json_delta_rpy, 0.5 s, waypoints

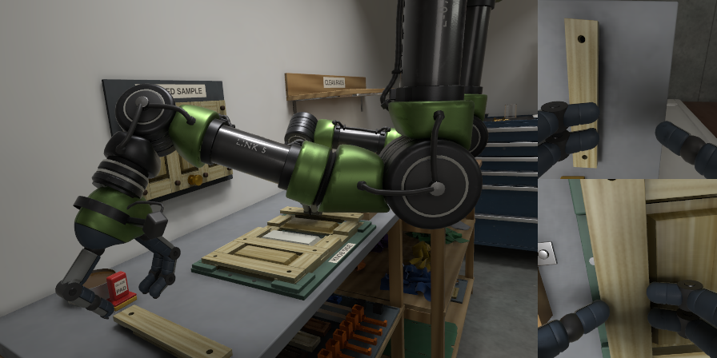R 433 -170 31, 0 1 -100, 0 100 1, 29, tips 0 -22 129, 12 23 131, -12 23 131. L 396 438 92, 0 0 -100, 8 100 0, 43, tips 0 31 130, 12 -30 131, -12 -29 131. Base. Camera 3 678 320, 56 -81 -19, -83 -55 -9

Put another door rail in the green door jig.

{"right": {"position": {"x": -0.3, "y": -0.9, "z": -5.8}, "grip": 0.11, "thumb": {"thumb_x": 0.0, "thumb_y": 24.0, "thumb_z": -16.0}, "index": {"index_x": 0.0, "index_y": -21.0, "index_z": -11.0}, "middle": {"middle_x": 0.0, "middle_y": -21.0, "middle_z": -11.0}}, "left": {"thumb": {"thumb_x": 0.0, "thumb_y": -0.3, "thumb_z": 0.0}, "index": {"index_x": 0.0, "index_y": -0.1, "index_z": -0.1}, "middle": {"middle_x": 0.0, "middle_y": -0.1, "middle_z": -0.1}}, "base": {"forward": 0.0, "left": 0.1, "turn_left": 0.0}}
